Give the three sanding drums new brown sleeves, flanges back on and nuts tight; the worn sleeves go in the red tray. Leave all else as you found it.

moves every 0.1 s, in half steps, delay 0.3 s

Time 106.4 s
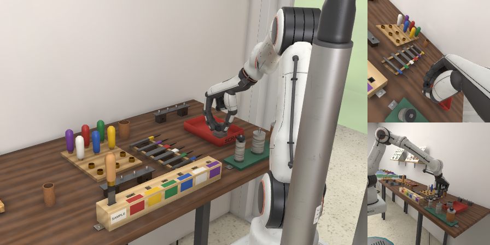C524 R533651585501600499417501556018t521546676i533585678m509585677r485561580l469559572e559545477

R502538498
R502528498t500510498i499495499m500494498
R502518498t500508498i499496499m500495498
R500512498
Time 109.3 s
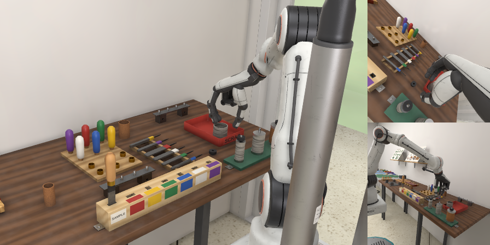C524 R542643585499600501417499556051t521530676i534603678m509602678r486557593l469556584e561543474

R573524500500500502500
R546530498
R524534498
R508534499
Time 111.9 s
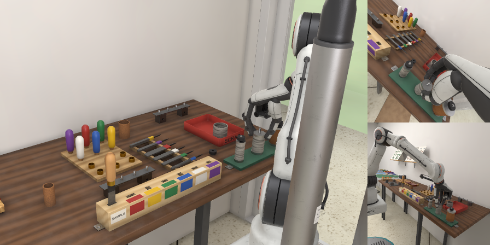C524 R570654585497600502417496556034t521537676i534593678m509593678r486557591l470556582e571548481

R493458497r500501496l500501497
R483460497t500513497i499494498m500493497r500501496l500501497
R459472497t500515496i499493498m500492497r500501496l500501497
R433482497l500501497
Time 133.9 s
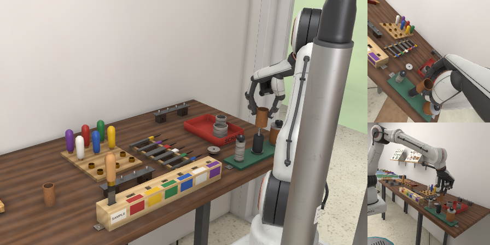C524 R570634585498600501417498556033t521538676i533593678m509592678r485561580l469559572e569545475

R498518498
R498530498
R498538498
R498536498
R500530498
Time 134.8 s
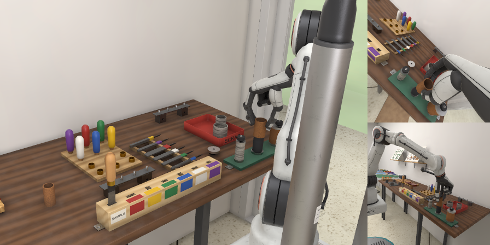C524 R570645585498600501417498556033t521538676i533593678m509592678r485561580l469559572e570546478

R500542498
R500532498
R499524496
R499514496
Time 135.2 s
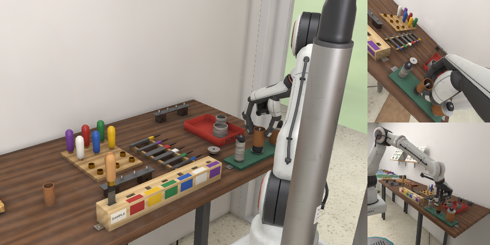C524 R570653585498600501417498556033t521538676i533593678m509592678r485561580l469559572e571548480

hold
hold
hold
hold
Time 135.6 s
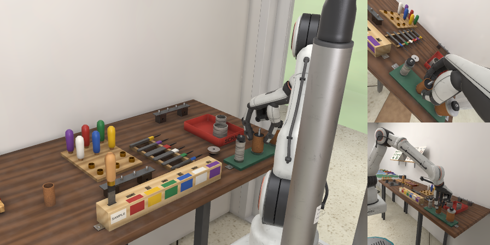C524 R570658585498600501417498556033t521538676i533593678m509592678r485561580l469559572e571549482

hold
Rt501505499i500498499m500497499
R500498498500498500500t500501500i500499500m500499500
Rt500499500i500501500m500501500
R500496498500500500500t500498500i500502500m500502500
R499488496t500498500i500502500m500502500
R500476498t500498500i500503500m500503500
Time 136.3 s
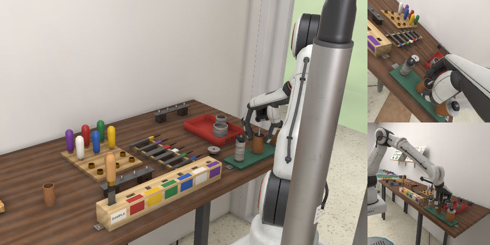C524 R570658585498600501417498556035t521537677i534594678m509593678r485561580l469559572e571549483

R500458498t500494500i500507500m500508500r500497504l501498504
R498446498t501495500r501496505l500498504
R491446497r500498509l501496505
R479454497r500499507l501499507
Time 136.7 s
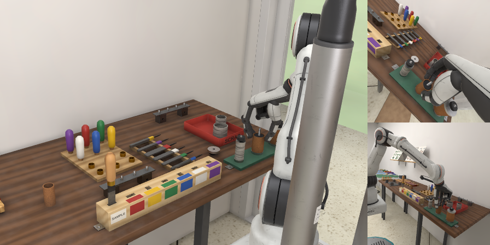C524 R570655585498600501417498556041t521535677i534597678m509597678r485561580l469559573e571548482

R451466500r500500506l501499505
R425476498l500501504
R406488497500500502500r500500503l500500503
R402498498
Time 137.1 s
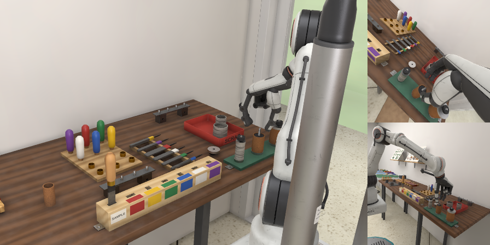C524 R566645585498600502417498556051t521530677i534602678m509603678r486557590l470555581e569546478

R402512496l501500501
R410526496
R431546497
R451560498
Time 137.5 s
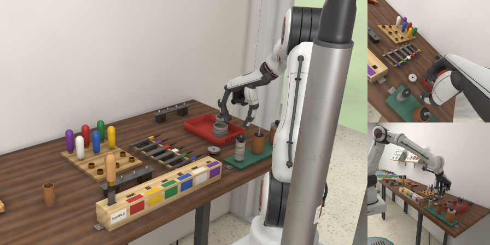C524 R546643585498600501417498556051t521530677i534602678m509603678r486557593l469555584e563544475

R475560498
R489550498
R497536496
R500522498
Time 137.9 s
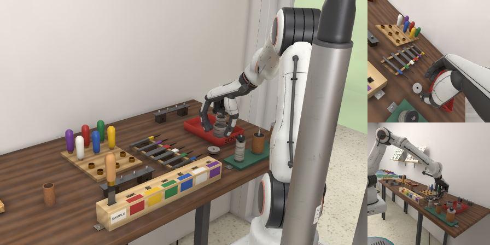C524 R532654585498600501417498556051t522530677i534602678m509603678r486557593l470556584e559545477

hold
hold
hold
hold
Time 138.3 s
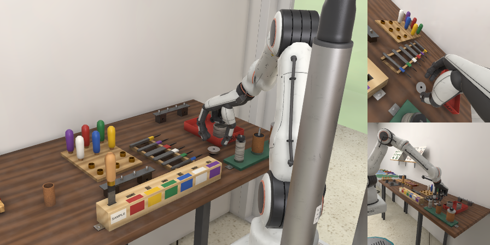C524 R531661585497600501417497556051t522530677i534602678m509603678r486557593l470556584e559546480

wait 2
R499506496
R499514494
R499524492
R499528492
R499528494
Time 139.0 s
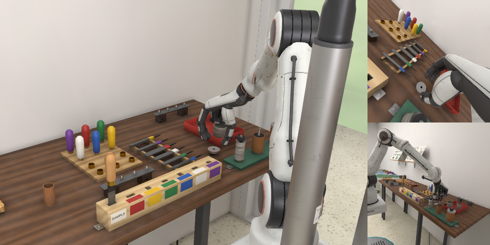C524 R531661585497600502417497556051t522530677i534602678m509603678r486557593l470556584e559546480

R499522496
R502514498
R502510498
hold
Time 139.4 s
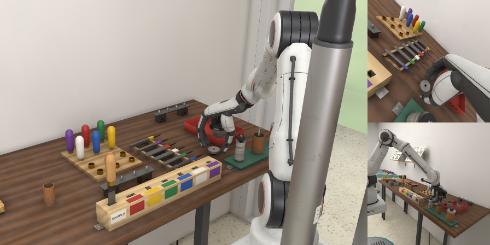C524 R531667583497600502417497556051t522530677i534602678m509603678r486557593l470556584e559547482

R500500498
hold
hold
hold
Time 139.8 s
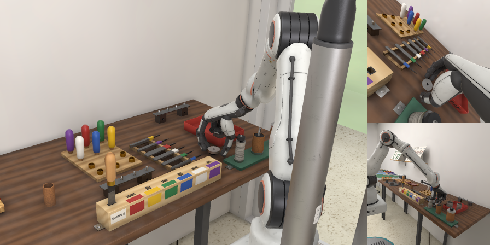C524 R531670583497600502417497556051t522530677i534602678m509603678r486557593l470556584e559548484

Rt500505500i500495500m500494500
hold
Rt500505500i500495500m500494500
Rt500504500i500495500m500494500
Rt500504500i500495500m500494500
Rt500499500i500494500m500498500
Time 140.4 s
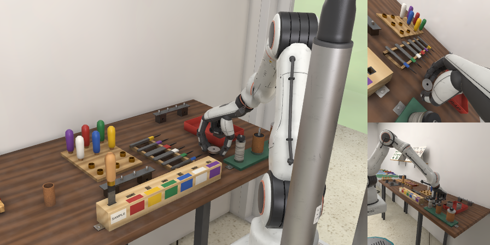C524 R531670583497600502417497556042t522534677i534598678m509597678r486557593l470556584e559548484

Rt500503500i500498500m499498499
Rt500511498i499496499m499495498r500500498l500500498
Rt501519496i499494498m500492497r500500496l501500496
Rt501514497i499495498m500494498r500500496
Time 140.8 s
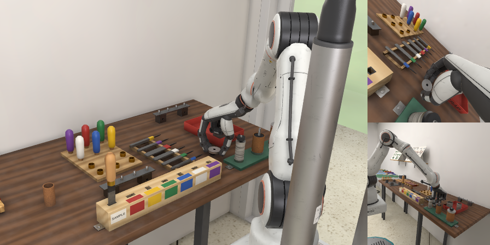C524 R531670583497600502417497556037t522534677i534592679m509593679r486557593l470556584e559548484

R500492500t501514496i499493498m500492497r500500496l501501496
R500482498r500500496l501501496
R500470498t501515496m500491497r500501496
R500460498t501515497r500501496l500501497
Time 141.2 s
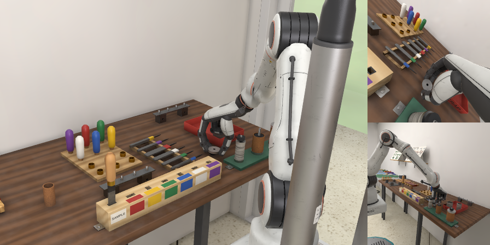C524 R531670583497600502417497556034t522537677i534593678m509593678r486557589l470556580e559548484

R500454500t501516497r500501496l500501497
R500454498i499493498r499501496l500501497
R500456498t501517496r499501497l500501497
R500454500i499492498r499502498
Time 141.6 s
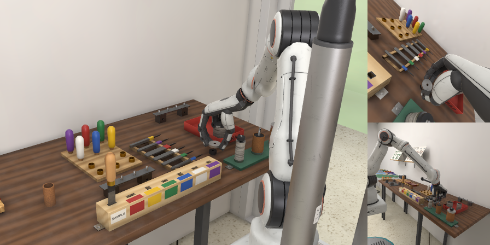C524 R531663583497600502417497556034t522537676i534592678m509593678r486558584l470557576e559547481

R502452500m499491497r500502498l500501499
R508448499t501518496
R528450499m499490497r500502499
R557454501m500490497
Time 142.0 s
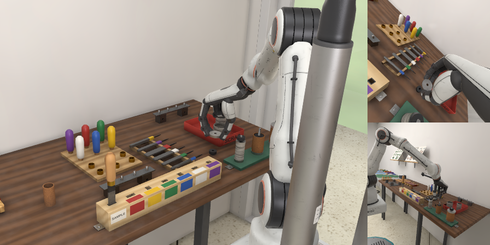C524 R531654583497600502417497556034t521537677i534592678m509593678r486560580l469559573e559545477

R584468503t502520495i498491498
R598484502m500489496
R602496504
R598500504500500500500
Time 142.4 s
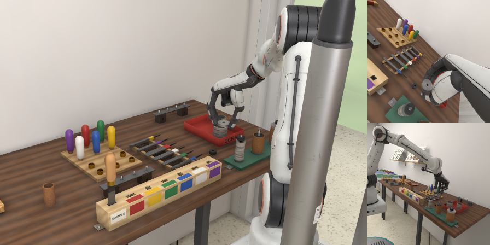C524 R540643584497600502417497556034t522537677i534592678m509593678r486561580l469559572e560543473

R585502502
R567506501
R547510500
R524512500
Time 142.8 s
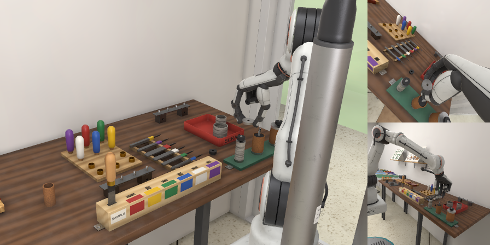C524 R561642585496600503417496556033t522537677i534592678m509593678r486561580l469559572e566544475

R508510499
hold
R500500498
hold
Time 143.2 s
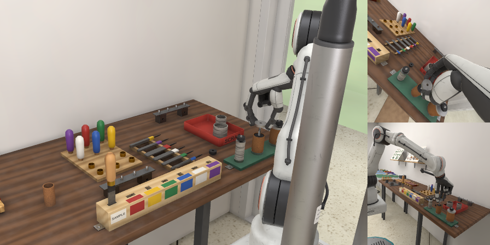C524 R570645585496600502417496556033t522537677i534592678m509593678r486561580l469559572e570546478

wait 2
R498504498
R496508499
R496510499
R498508498
R500508498
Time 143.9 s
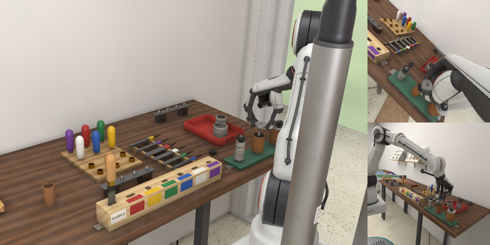C524 R570645585497600502417496556033t522537677i534592678m509593678r486561580l469559572e570546478

R500506498
hold
hold
hold
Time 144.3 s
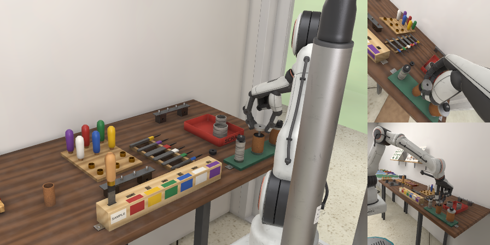C524 R569648585497600502417496556033t522537677i534592678m509593678r486561580l469559572e571547479

R500498498
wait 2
R500504498
R500512498
R500520498
R500520498
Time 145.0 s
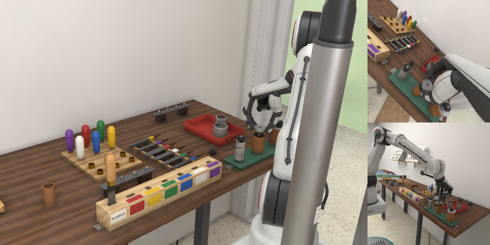C524 R570648585497600502417496556033t522537677i534592678m509593678r486561580l469559572e571547479

R500516498
R498510498
R500506498
hold
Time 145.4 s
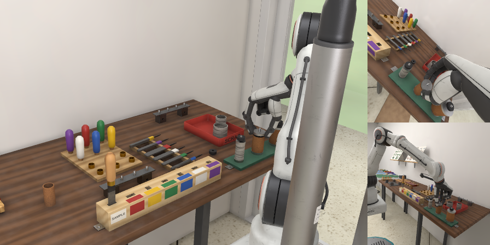C524 R570653585497600502417496556033t522537677i534592678m509593678r486561580l469559572e571548480

hold
hold
Rt500520495
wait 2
Rt501510498i499495499m500495498
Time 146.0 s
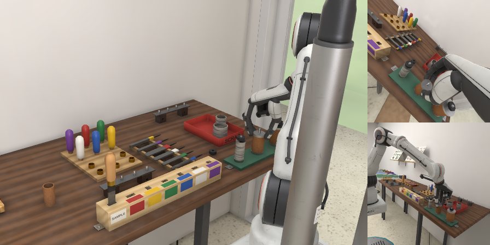C524 R570654585497600502417496556033t522538677i534592678m509593678r486561580l469559572e571548481

R498498498t501500500i500501500m500499500
Rt500499500m500501500
R500496498t500499500i500502500m500501500
R500488498t500499500i500502500m500502500
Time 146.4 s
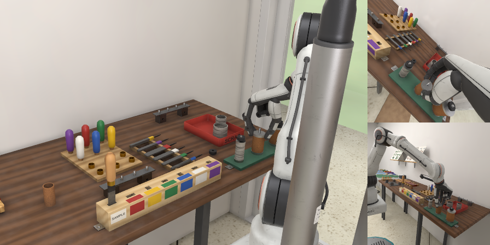C524 R570654585497600502417496556034t521537677i534592678m509593678r486561580l469559572e571548481

R500478498t500498500i500503500m500503500
R498464498t500493500i500507500m500508500r500497504l501498504
R492456499t500495500r500498504l500498504
R469456499t500498500m500504499r500497509l501497508
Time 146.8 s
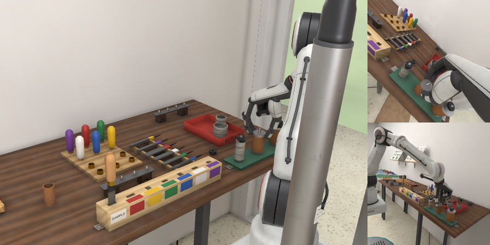C524 R570652585497600502417496556039t521535677i534595678m509595679r486561580l469559572e571548481

R445462497498500498500t500501500m500500499r500499506
R418474497l500500504
R400488496500500498500r500500503l500500503
R396504495500500498500r500499504
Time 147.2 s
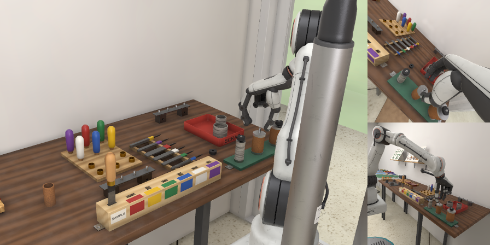C524 R565644585497600502417497556050t521530677i534601678m509602678r486558587l469556579e569546478

R402520496500500498500r500500503l501500502
R420542497500500498500r500500502l501500502
R442558495
R469560497
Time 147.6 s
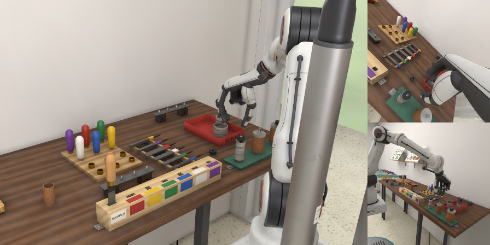C524 R544643584500600500417499556049t521531677i534602678m509602678r486557592l469556583e563544474

R486554498500500502500
R496538499
R500524498
R502510498
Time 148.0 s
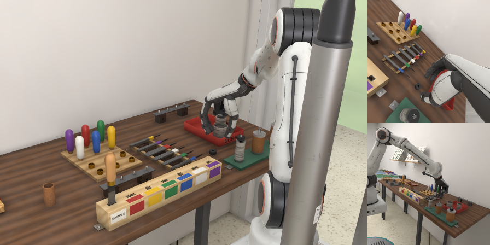C524 R533655584501600500417501556049t521531677i534602678m509602678r486558593l470556585e559545477

hold
hold
hold
hold
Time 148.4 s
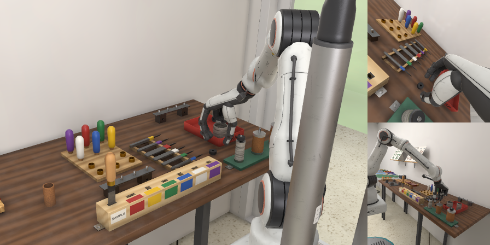C524 R533660584500600500417500556049t521531677i534602678m509602678r486558593l470556585e559546480

R498506498t500506500i500494500m500495500
R493516497
R489532496t500505500i500494500m500495500
R487542496t500501500i500498500m500499500
R491540497t500505499i500496499m500498499r500500499l500500499
R498530498t500502500i500499500m500498500r500500501l501500500
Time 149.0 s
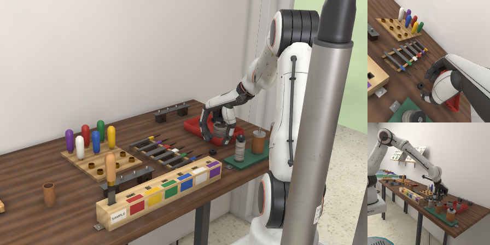C524 R532661584500600500417500556041t522536677i534597678m509598678r486558593l470556585e559546480

R502520498t500504499i500497499m500498500r500499500l500500499
R502514498t501510498i499495499m500495499r500500496l500501497
Rt500499500i500501500m500499500r499500500l500500501
Rr500500502l500500501
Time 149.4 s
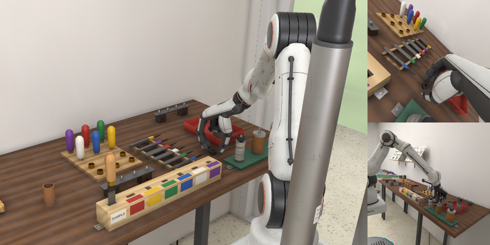C524 R531670584500600500417500556033t522540676i534593678m509595677r486558593l470556584e558548484

Rm500502501
Rt499497501
Rt499498501
hold
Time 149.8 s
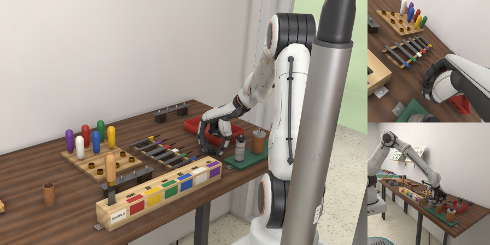C524 R531672584500600500417500556030t522541676i534593678m509593677r486557593l469556584e558549485

hold
Rt500505500i500496500m500495500
hold
Rt500506500i500495500m500495500
R500500500t500505500i500495500m500495500
Rt500506500i500495500m500495500
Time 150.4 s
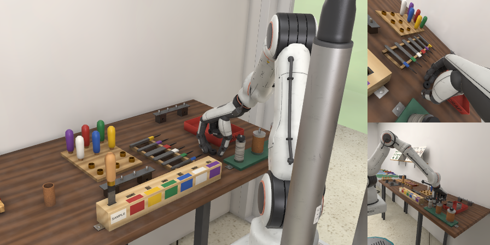C524 R531671584500600500417500556029t521541677i534591678m509591678r486557594l469556584e558549485

Rt500503500i500495500m500495500
Rt500505498i500499499m500499499
Rt500509497i499498499m500498498r500500497l501500498
Rt501514495i499496498m500496497r500500496l501501496
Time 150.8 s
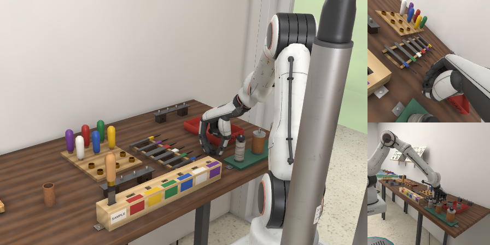C524 R531671584500600500417500556020t522545678i534586678m509586678r486557594l469556584e558549485

Rt501513496i499494498m500494497r500500496
R500494498t501512497r500500496l501501496
R500482498r500500496l501501497
R502462498m499494498r500500496l500501497
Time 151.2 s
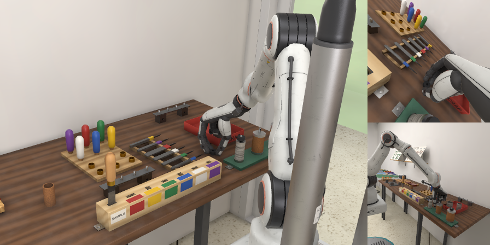C524 R531672584500600500417500556017t522547676i534587678m509586677r486557591l470557581e558549485

R502438500r500501496l500501497
R508416501
R518404499r499501496l500501497
R536406498
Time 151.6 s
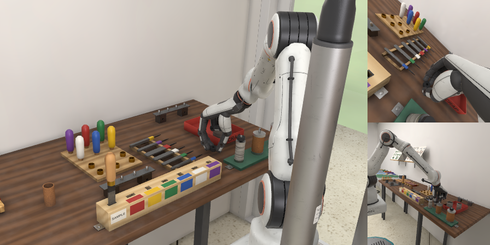C524 R531666584500600500417500556017t522547676i534586678m509586677r486557586l470558577e558548483

R555418499r499501497l500501497
R577440502
R594466503r500502499
R600488502
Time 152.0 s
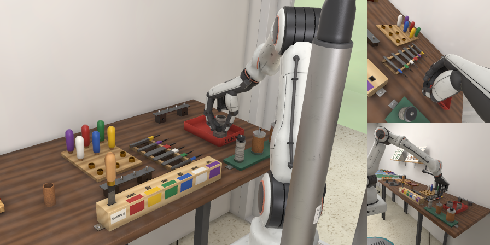C524 R536647584500600501417500556017t522547676i534586678m508585677r486558581l469559574e559544475

R599498500r500502499
R585502500
R567508501
R547512500
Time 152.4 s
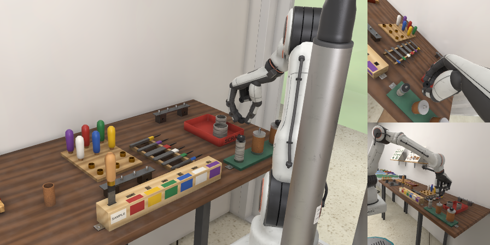C524 R556640584500600501417499556017t522547676i534586678m508585677r486560580l469560572e564544474

R524514500
R510512498
hold
hold
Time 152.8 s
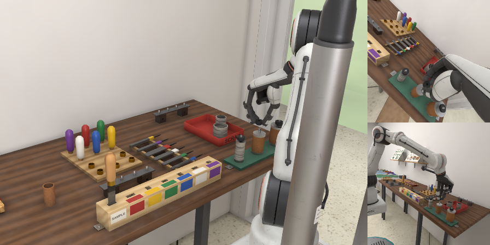C524 R569642585499600500417500556017t522547676i534586678m508585677r486561580l469560572e569546477

hold
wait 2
R500502498
R500506498
R500508498
